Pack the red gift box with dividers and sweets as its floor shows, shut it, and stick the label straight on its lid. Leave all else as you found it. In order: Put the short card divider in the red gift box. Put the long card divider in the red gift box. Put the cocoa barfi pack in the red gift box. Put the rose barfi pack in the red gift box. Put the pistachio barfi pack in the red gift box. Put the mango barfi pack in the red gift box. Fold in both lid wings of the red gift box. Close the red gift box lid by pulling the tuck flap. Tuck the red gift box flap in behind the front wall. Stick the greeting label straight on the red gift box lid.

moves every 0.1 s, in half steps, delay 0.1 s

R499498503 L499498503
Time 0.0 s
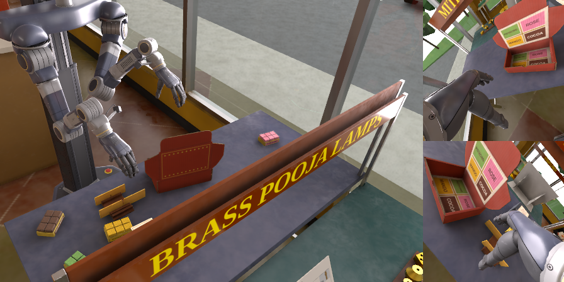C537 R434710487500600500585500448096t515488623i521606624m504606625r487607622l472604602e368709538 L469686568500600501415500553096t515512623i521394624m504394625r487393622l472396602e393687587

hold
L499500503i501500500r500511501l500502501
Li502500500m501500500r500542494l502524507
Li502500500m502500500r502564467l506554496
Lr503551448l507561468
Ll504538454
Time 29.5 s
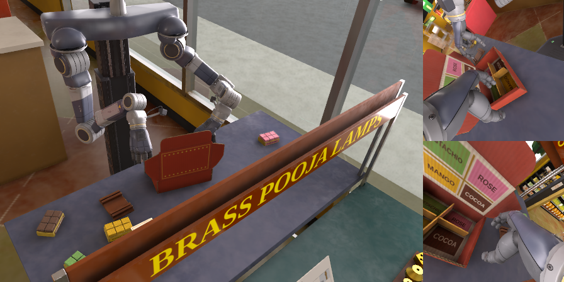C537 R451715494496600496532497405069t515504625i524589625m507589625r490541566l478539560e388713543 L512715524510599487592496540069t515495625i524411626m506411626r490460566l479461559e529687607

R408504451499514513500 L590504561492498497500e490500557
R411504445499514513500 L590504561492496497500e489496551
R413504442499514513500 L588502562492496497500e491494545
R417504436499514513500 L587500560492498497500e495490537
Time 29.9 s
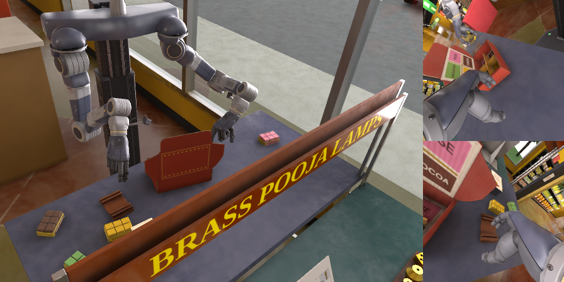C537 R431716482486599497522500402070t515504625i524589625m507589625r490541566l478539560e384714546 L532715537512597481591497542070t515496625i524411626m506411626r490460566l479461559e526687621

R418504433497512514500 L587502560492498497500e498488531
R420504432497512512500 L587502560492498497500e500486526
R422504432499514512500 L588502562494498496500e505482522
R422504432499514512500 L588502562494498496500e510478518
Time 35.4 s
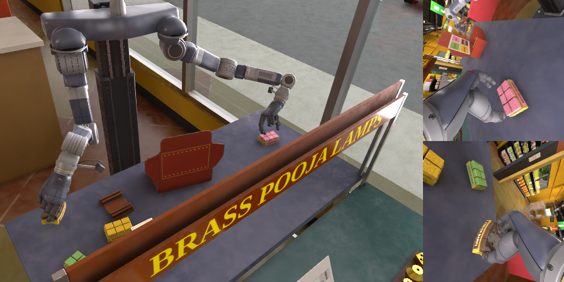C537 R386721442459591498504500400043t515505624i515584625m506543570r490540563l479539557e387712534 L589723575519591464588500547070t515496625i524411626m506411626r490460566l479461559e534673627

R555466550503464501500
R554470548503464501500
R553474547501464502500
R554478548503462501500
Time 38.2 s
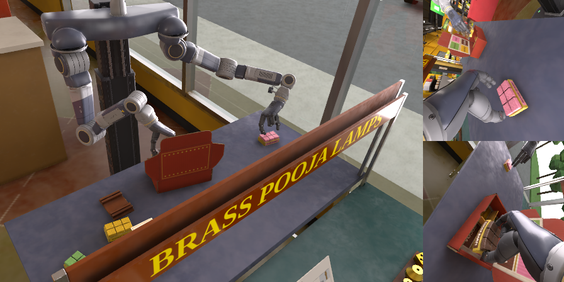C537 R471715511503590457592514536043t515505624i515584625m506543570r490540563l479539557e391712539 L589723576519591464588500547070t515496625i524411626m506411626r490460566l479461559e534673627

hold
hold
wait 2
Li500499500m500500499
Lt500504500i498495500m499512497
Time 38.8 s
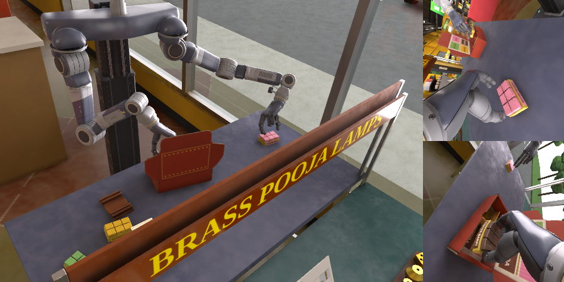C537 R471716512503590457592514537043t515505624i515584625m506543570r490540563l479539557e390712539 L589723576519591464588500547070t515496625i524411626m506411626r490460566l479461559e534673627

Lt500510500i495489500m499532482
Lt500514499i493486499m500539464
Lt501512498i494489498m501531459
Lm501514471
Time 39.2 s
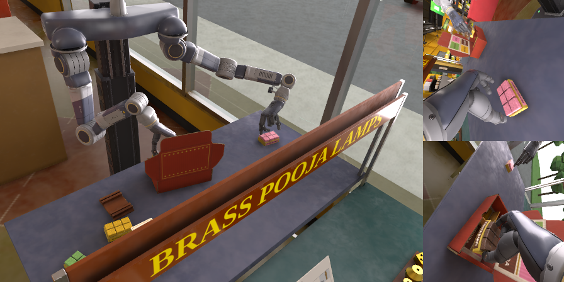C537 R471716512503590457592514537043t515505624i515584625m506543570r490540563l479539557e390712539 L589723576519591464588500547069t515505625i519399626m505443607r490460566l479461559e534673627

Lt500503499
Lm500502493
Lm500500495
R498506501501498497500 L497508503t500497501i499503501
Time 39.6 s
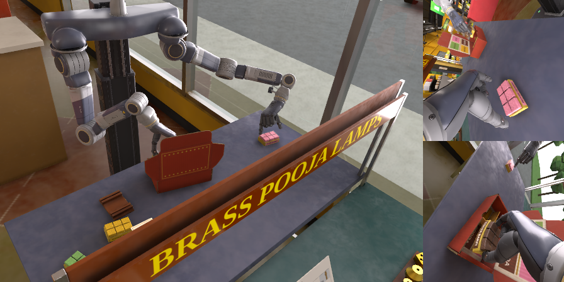C537 R471716512503590457592514537043t515505624i515584625m506543570r490540563l479539557e390712539 L589723576519591464588500547072t515512623i516394624m506457578r490460566l479461559e534673627

R500518500500498491500 L496524506500502500500
R500526500500498489500 L496536506i500502501
R498530501500498489500 L498538505
R496530502500498491500 L499528503t500493501i500505501
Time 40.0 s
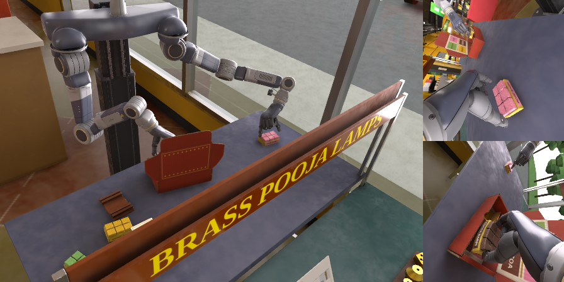C537 R472719511508590457592510538043t515505624i515584625m506543570r490540563l479539557e386713542 L589728576518591464589500546068t515510624i515397625m506456574r490460566l479461559e533674626

R496524500502498490500 Li500505501
R496516500502500490500 Lt500494500i500502500
R496512500504500489500 Lt500498501i500498500
R496506502503500492500i500498500 Lt500493502i500502501m500500498r500500499l500499499
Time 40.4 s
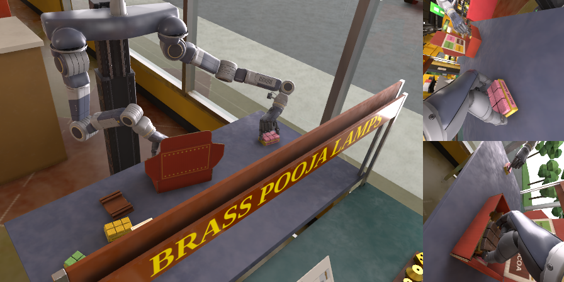C537 R472725511515590459592503539043t515505624i515584625m506543570r490540563l479539557e381714548 L589732576518591464589500546061t515506624i515402626m506456574r490460566l479461559e533675625

R499502503t500501500i500501500m500500502r500500501l500500501 Lt500488502i500508501m500500497r500500497l501500497
Rt500499500i500505500m500500503r500500502l500500502 Li500510502m500500497l501499497
R500498500t500498500i500506500m500500504l500499502 Lm500500497r500500497
Rt500494500i500509500r500500502l500500502 Lt500489502m500500497r500500497l501500498
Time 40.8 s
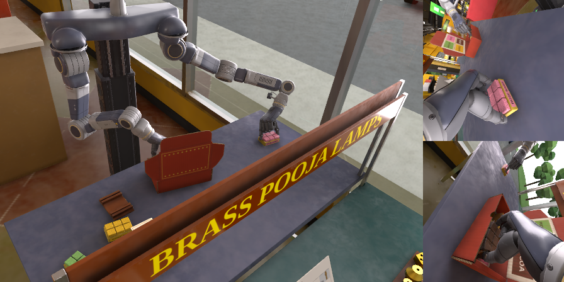C537 R472726512518590460592499539045t515505624i515586625m506543572r490540564l478539557e379714550 L589732577518591464589500546060t515504625i515403626m506456571r490460563l479461557e533675625

Rt499494500i499507500 Lm500500497l500500498
Rr500500501l501500501 Lt499488502m501500497r500500497l500500498
Rt500499500i499500500
Rt500501500i500498500 Lm500500497r500499497l500499498
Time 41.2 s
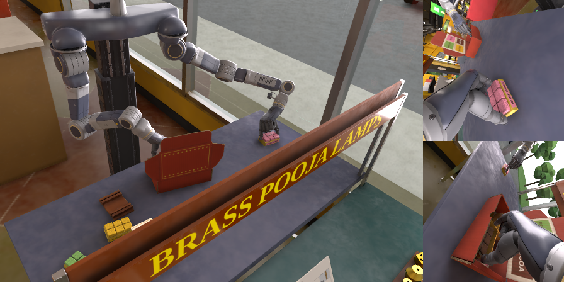C537 R472726512518590460592499539056t514498624i515596625m506543574r490540566l479539560e379714549 L589732577518591464589500546060t515505625i514403626m506456567r490460560l479460554e534675625

hold
Rt500495500i500505500 Lm500500497l500499498
R499500503 Lm500499498r499499498
R501500502
Ri501500500
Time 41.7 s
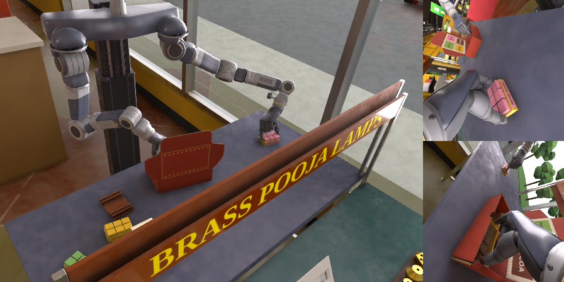C537 R472726512518590460592499539062t515495625i514599625m506543574r490540566l479539560e379714549 L589732577518591464589500546060t515505625i514403626m506456564r490459557l479459552e534675625

Lm500499499r500498499l500499499
hold
hold
R498472501 L496474500
R493448499t500496499i500504499 L491448495
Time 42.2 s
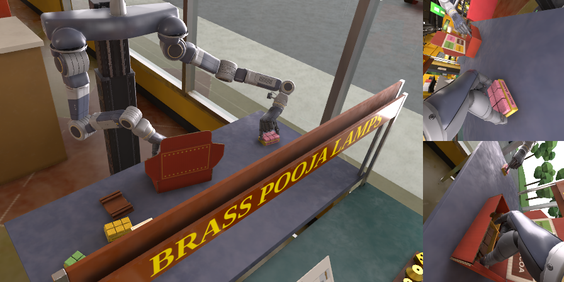C537 R472726512518590460592499539062t515494625i515599625m506543574r490540566l479539560e380714549 L589731577518592464589500546061t515505625i515404626m506455563r490457556l478458551e534675625

R473444483500504500500t500494498i500507498 L470438481
R451454463502510499500 L443442464498502501500e480514529
R433474446502514499500 L426454450e476522524
R420494437500518500500i500501500 L418464442499502503500e473530514
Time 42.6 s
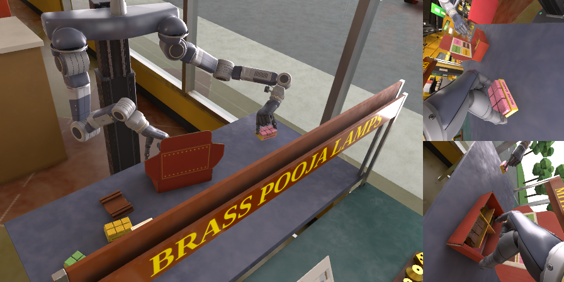C537 R465714506516590460594498534070t515489623i515605624m506543574r490540566l479539560e382714546 L581719571518591464589501546061t515505625i515404626m506454562r490457556l478458551e530676630

R418502431500520500500 L413468442497502503500e476532504
R420502428501518502500 L416470443497502503500e478528501
R427502423501520502500 L416470443499502503500e482524495
R432502419500522500500 L415470441499502503500e487522490
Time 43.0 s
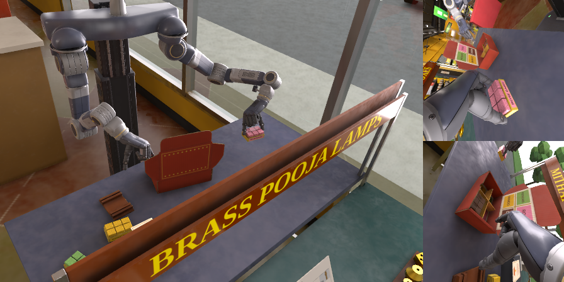C537 R448715490510590458598499521071t515488623i515606624m506543574r490540566l479539560e380714550 L563713558516591463589502545061t515505625i515404626m506454563r490457556l478458551e525683632

R436500414500522500500 L415472441497504503500e490518487
R441502410501522502500 L413474442e493518484
R450502406501524502500 L413478442e494516481
R457502403500526500500 L415482441499502503500e497516477
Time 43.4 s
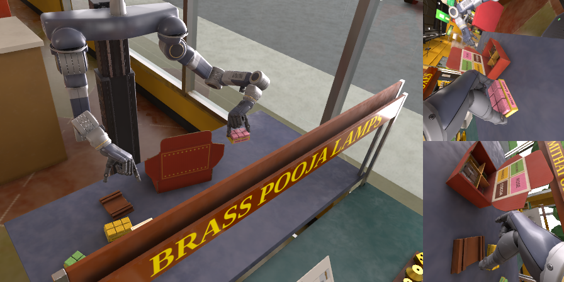C537 R435715470503591458600499504071t515488623i515606624m506543574r490540566l479539560e383714544 L544708544514591462590504543061t515505625i515404626m506454563r490457556l478458551e522687630

R465500400500526500500 L413484442497502503500e499514472
R471500399500526500500 L413488440497504503500e500514470
R475500398500526500500 L413492440e502512464
R478502396500526500500 L413496440499502503500e503510462
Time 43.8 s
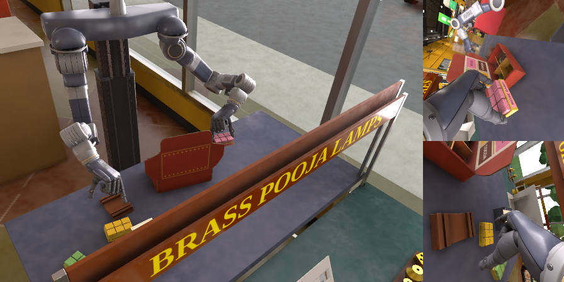C537 R427716448494591459599499484071t515488623i515606624m506543574r490540566l479539560e387711532 L525705530512591461591506541061t515505625i515404626m506454563r490457556l478458551e522690624

R478502396498526501500 L413500442e503510457
R478500396498526501500 L413504442496502502500e501510454
R478500396500526500500 L413504442496502502500e502508451
R480500395500526500500 L413506442499502503500e502504445
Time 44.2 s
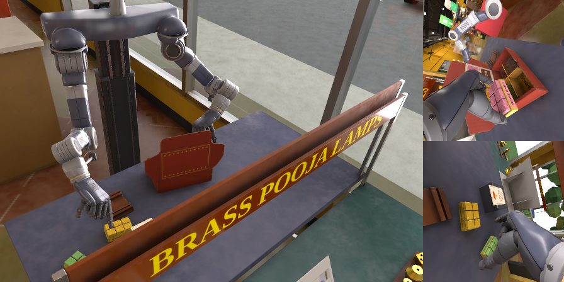C537 R423716424486591462594500465071t515488623i515606624m506543574r490540566l479539560e391706518 L506706517510591460591508540061t515505625i515404626m506454562r490457556l478458551e523692614

R479506398498526501500 L413506442499502503500e500504441
R482512403498524501500 L413506442497502503500e499502437
R487524429498518501500 L414508444497504503500e498500435
R491532460498510501500 L419510446e494500437
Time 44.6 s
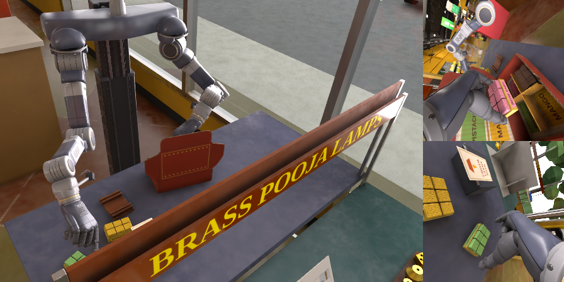C537 R418719402479592466585500448071t515488623i515606624m506543574r490540566l479539560e393696504 L487708503507591460592510539061t515505625i515404626m506454563r490457556l478458551e523693601

R496524486497504499500 L444520461495502504500e484508463
L470530481494500507500e479518492
R502498504 L489522494
L498506501499500503500
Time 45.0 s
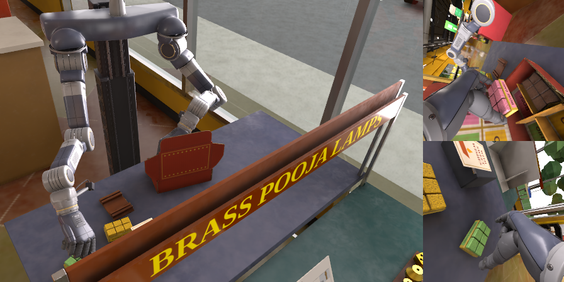C537 R417723399478592466584500445071t515488623i515606624m506543574r490540566l479539560e393694501 L476713495504591458592513538061t515505625i515404627m506454563r490457556l478458551e520695593

hold
hold
R499500503
hold
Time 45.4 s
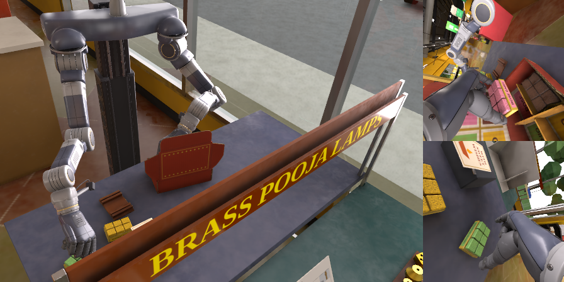C537 R418723399478591466584500446071t515488623i515606624m506543574r490540566l479539560e393694501 L476713495503591458592514537061t515505625i515404627m506454562r490457556l478458551e520695593

hold
L502498504
hold
L499498503
Lt501488502i500506501
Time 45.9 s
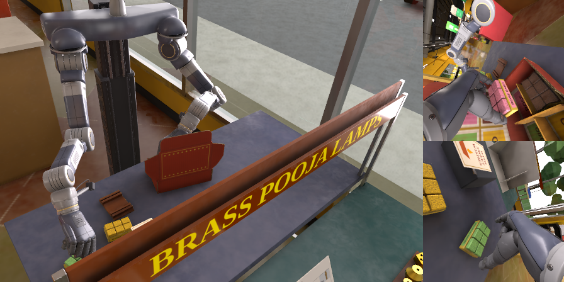C537 R418723399478591466584500446071t515488623i515606624m506543574r490540566l479539560e393694501 L477713495503591458592514537061t515505625i515404627m506454562r490457556l478458551e520695593

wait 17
Lt499487502
hold
hold
hold
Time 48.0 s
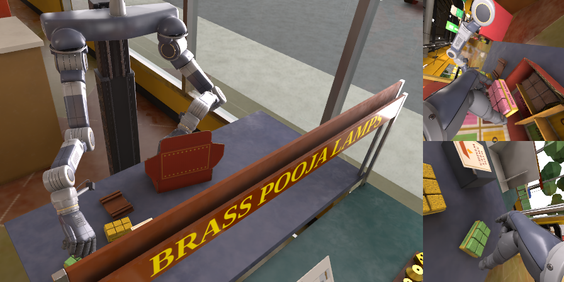C537 R418723399478591466584500446071t515488623i515606624m506543574r490540566l479539560e393694501 L477713495503591458592514537061t515505625i515404626m506454562r490457556l478458551e520695593

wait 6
R498516505500502500500t500502501i500497501 L502510505494500501500
R495534509 L503522507489500500500
R497540508 L501530506491498500500
R497534503t501509501i500494501 L500532504495498498500
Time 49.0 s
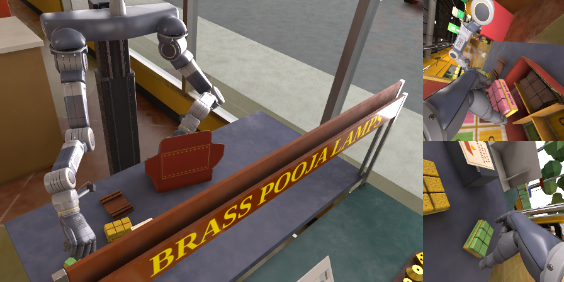C537 R417727399478592466583500445069t515489623i515604624m506543574r490540566l479539560e393695503 L477716496503589454592516537061t515505625i515404626m506454562r490457556l478458551e517698596

R499520503i500493501 L504532505498500496500
Rt500507501 L506528504502500495500
Rt500502501 L502522504503500492500
Rt500506502i500494502m500500498r500500499l500500499 L497516503504500489500
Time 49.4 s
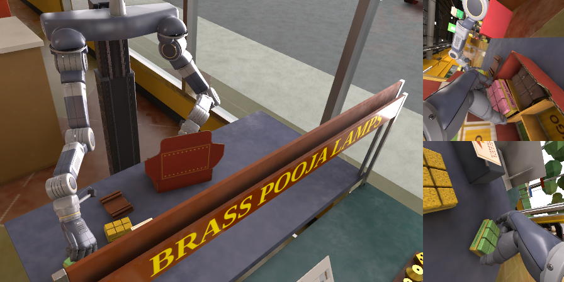C537 R417732400478592466583500445059t515496624i515598625m506543574r490540566l479539560e393696504 L478723496506588453592514537061t515505625i515404626m506454562r490457556l478458551e514701600

Rt500511502i500489502m500500497r500500497l500500497 L496512502505500487500
Rt500512501m500500497l501500497 L496508500503500488500t500490502i500504501
R498500501m500500497r500500497 L498506501503500492500t500497501i500501501
Rm500500497r500500497l501501497 L499502503502500495500t500499500i500499500
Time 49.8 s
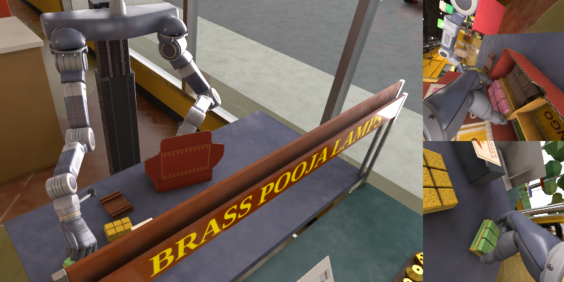C537 R417732400478591466583500445057t515497625i515596626m506543572r490540564l479539557e393696504 L478726496513589456593505538061t515505625i515404627m506454562r490457556l478458551e514700597

Rm500500497 Li500501500
Rm500500497r500500497l500500498 Lt501500500i500496499m500502512r500503510l501503509
Rm500500497r500500497l500500498 Lt500496501i500501500m500502511r500503509l501503508
Lt500502500i500496499m500500506r500501505l500501504
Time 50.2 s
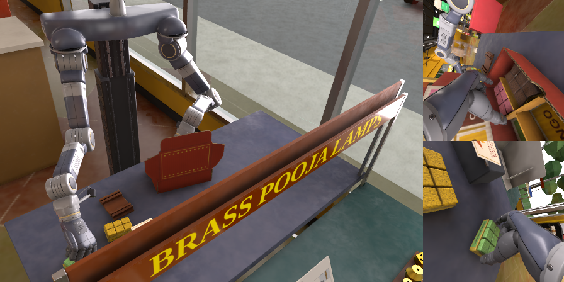C537 R417732400478591466583500445057t515498625i515597626m506543568r490540560l479540554e393696504 L478726496516589456593502538061t515505625i515403626m506456565r490458558l478459552e515700597

R501496502m500500497r500501497l500501498 L501498502i500495499m500500503r500500502l500500502
R502478504 L501480502t501504499i500496499m500500502r500500502l500500502
R501452506 L499454503t501500499i500498499
R506440533500494500500i500490502m500501498r499501499l500501499 L510434509498504501500t501490500i500508499e530474489
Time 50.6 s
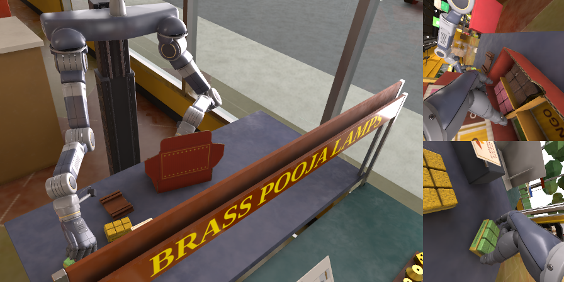C537 R417731400478592466583500445057t515498625i515597626m507544565r490541557l479540552e393696504 L478725496516589457593502538063t515507625i515402626m506457574r490460565l479461559e515699596

R514444566499486498500 L531426517494508501500t500488500e536468502
R520456590499482498500 L559432529488514499500t500488500i500507499
R520466600501478497500t501510501r500502499 L578444538486520497500t500489500i500509500
R522474606501478497500 L588450540486522497500t500497500i500504500
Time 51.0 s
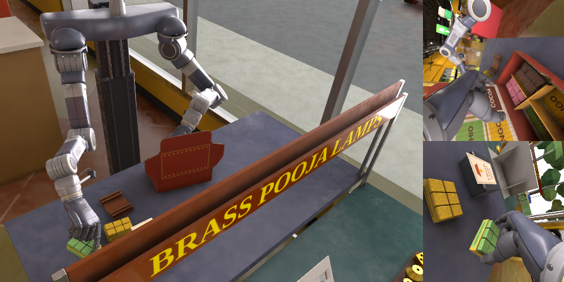C537 R419719412482591464588498452058t515498625i515597626m507545563r490542556l478541551e392701510 L485710499513586451595503532047t515496625i515410625m506456574r490460566l478461560e522694598

R522476606501478497500 L589452538486522497500i500501500
R522476604502478499500 L589452538486520497500t500497500i500503500
R522474604501478497500 L587452538486520497500t500497500i500503500
R522476604501476497500 L587452538486522497500t499500500i500501500e526470519
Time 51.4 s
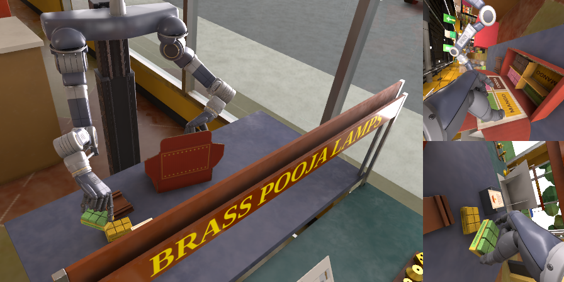C537 R425713434489592461594497467058t516497625i515597626m507545563r490543556l478541551e390707522 L504699507506580440599504515041t516491625i515414626m506456574r490460566l478461560e526690607

R522476604501476497500 L584454537486522497500t500499500i500501500e528466514
R523476603501478497500 L570460530488518499500t500495500i500505500m500500499r500500499l500500499e523470507
R523476603501478497500t499511501 L553470522492512497500t500501500i500499500m499500500r500500501l501500500
R527478602501478497500 L530482513495506498500t500496500i500504500m500500499r500500499l500500499
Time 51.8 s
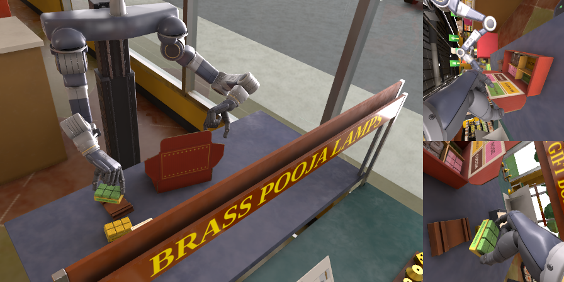C537 R430708457498591460599495484058t516497625i515597626m507545563r490543556l478541551e387711533 L522689515496573432600504499036t515488625i515418626m506456574r490460566l478461560e531684611

R533480601501478497500 Lt500501500i499500500m500500501r500500501l501500500
R546484595502476499500 Li500501500
R558486588501476497500 L497500499502500499500t500501500l500500501
R569492577501478497500
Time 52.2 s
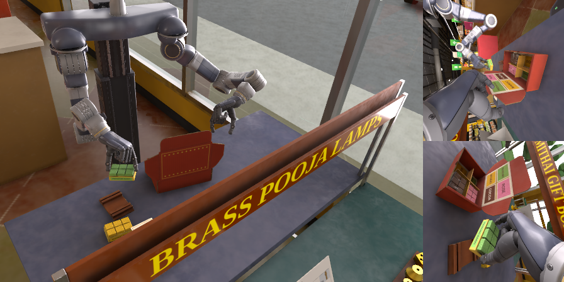C537 R438704478506591460600494501058t516497625i515597626m507545563r490543556l478541551e385713541 L526686517495571430600503496034t515487625i515420626m506456574r490460566l479461559e532683611

R577496567501480497500
R587502554501482497500
R594506544501484497500
R596508534501486497500
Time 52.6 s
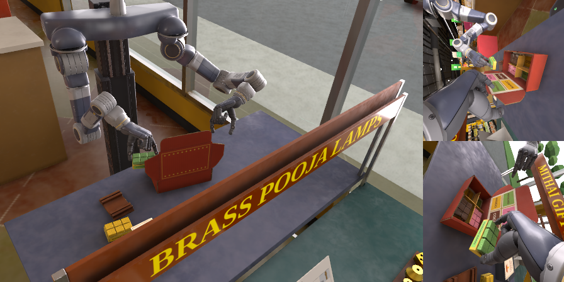C537 R456703493513591462598492516058t516497625i515597626m507545563r490543556l478541551e386713541 L526687516495572431600503496035t515488625i515419626m506456575r490460566l478461560e532682611

R599510527498486496500
R600512524498486496500
R600512524501486497500
R600512524501486497500 L496498502
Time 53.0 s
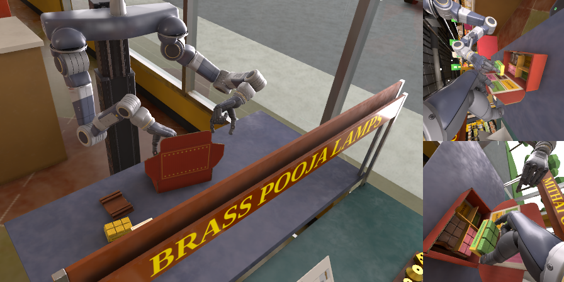C537 R478706500518591463596492527058t515498625i515597626m507545563r490543556l478541551e394711535 L526687516495572431600503496035t515488625i515419626m506456575r490460566l478461560e532682611

R597514523500486496500
R572522514499490494500
R541532508500494491500
R514524503503498492500
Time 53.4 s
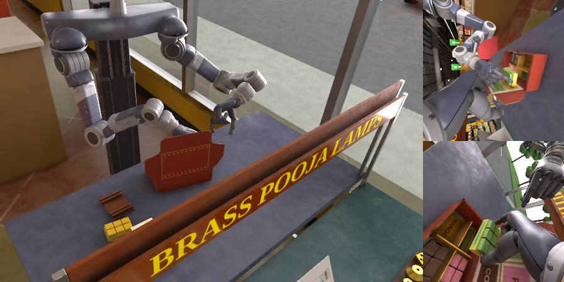C537 R499710505523591466593490536058t515498625i515597626m507545563r490543556l478541551e403707530 L526687516495572431600503496035t515488625i515419626m506456575r490460566l478461560e532682611

R500508500502500495500
hold
hold
hold
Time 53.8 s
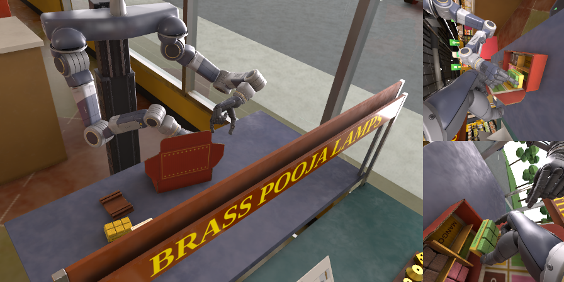C537 R501713506527591467592486537058t515498625i515597626m507545563r490543556l478541551e402708531 L526686516495572431600503496035t515488625i515419626m506456575r490460566l478461560e532682611

hold
hold
R497498497 L496500500
hold
hold
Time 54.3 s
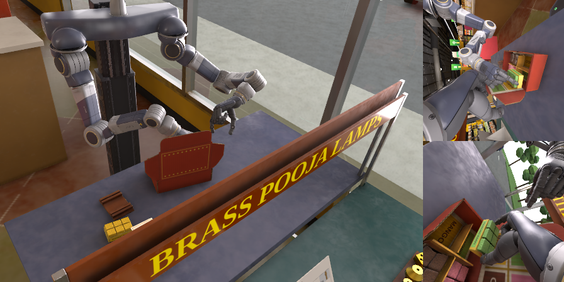C537 R501713505527591467592486537058t515498625i515597626m507545563r490543556l478541551e401708531 L526687516495572431600503496035t515488625i515419626m506456575r490460566l478461560e532682611

L496498502
hold
R496500502497500499500
R495510502494500496500
R492520501492500492500
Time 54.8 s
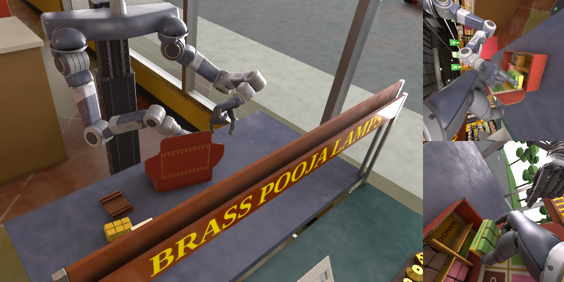C537 R501714505527590466592486537058t515498625i515597626m507545563r490543556l478541551e401708531 L525687516495572431600503496035t515488625i515419626m506456575r490460566l478461560e532682611

R492530501492500492500
R494532501494500496500
R493532499496500502500
R493528499498500505500
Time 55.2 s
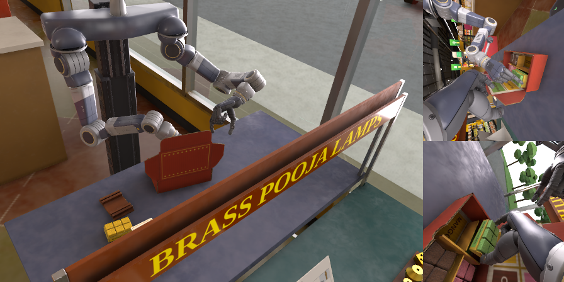C537 R500721505530587462591485538058t515498625i515597626m507545563r490543556l478541551e396711535 L525687516495572431600503496035t515488625i515419626m506456575r490460566l478461560e532682611

R496522500495500509500
R498514501494500511500
R499510503497500512500
R499508503496500511500t499507501i500494501
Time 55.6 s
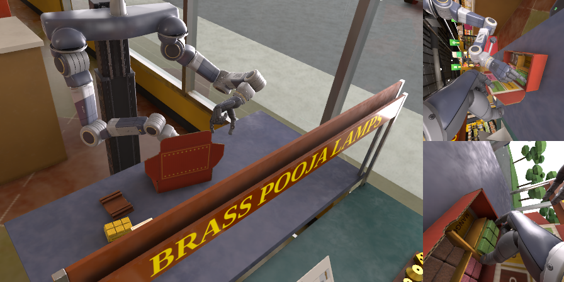C537 R500725505524588459592493538058t515498625i515597626m507545563r490543556l478541551e396711535 L525687516495572431600503496035t515488625i515419626m506456575r490460566l478461560e532682611

R498506501497500508500t500501500i500499500
R496502502t501499500i500501500
Rt501498500i500502500
hold
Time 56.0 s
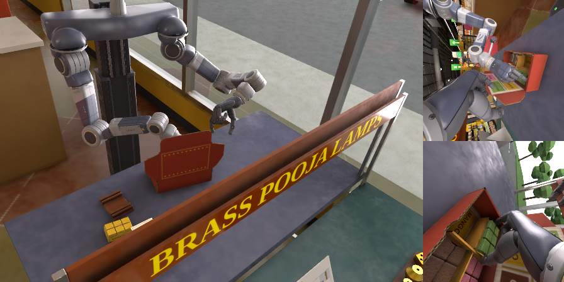C537 R500727505520588457592498538060t514496624i515599626m507545563r490543556l478541551e398710534 L525687516495572431600503496035t515488625i515419626m506456575r490460566l478461560e532682611

R497500499500500500500i500499500
hold
R498490501t502500500
R498466501
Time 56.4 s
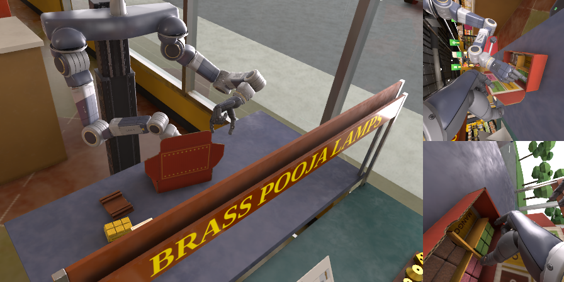C537 R499726505519588457592498538061t514495624i515598626m507545563r490543556l478541551e398710534 L525687516495572431600503496035t515488625i515419626m506456575r490460566l478461560e532682611

R488446499t501494499i500505499m500500502r500499501l500499501
R459446492t500493499i500507498m500499506r500499502l501498503
R432456484500498500500r500498506l501498505
R408478479503496501500i500503499m500500506r500499504
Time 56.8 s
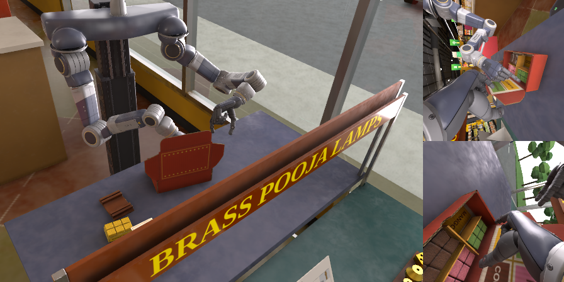C537 R494716503520588457592498538069t516489623i515603625m507544567r490542557l479540553e399709533 L526687516495572431600503496035t515488625i515419626m506456575r490460566l478461560e532682611

R394496477m500500506r500497504
R390502474503498503500r500499505l500500502
R392502473
R392502469502498504500m500500501l500500502
